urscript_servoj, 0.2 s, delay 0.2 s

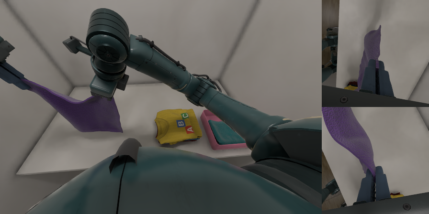R joints 68 1 -54 112 52 -110 16, 403 83 1090, 38 33 -86, 89 -39 24, 4. L joints 139 58 -124 101 -65 88 116, 446 307 1138, 9 -7 -99, 98 -18 10, 3. Torso joints 412. Base. Head -14 50. Camera 104 -19 1335, 62 -16 -77, -24 -97 0
servoj([1.1912, 0.0201, -0.9461, 1.9464, 0.9040, -1.9249, 0.2738]) # right
rq_move(246) # right
servoj([2.4246, 1.0149, -2.1720, 1.7606, -1.1307, 1.5317, 2.0212]) # left
rq_move(249) # left
set_torso([0.412])
set_base([0.000, 0.000, 0.0000])
set_head([-0.2454, 0.8727])

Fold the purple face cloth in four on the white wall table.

servoj([1.3022, 0.0385, -1.0198, 1.8489, 1.1174, -1.8784, 0.2271]) # right
rq_move(240) # right
servoj([2.3461, 1.1705, -2.1366, 1.8202, -1.1552, 1.4744, 1.9828]) # left
rq_move(255) # left
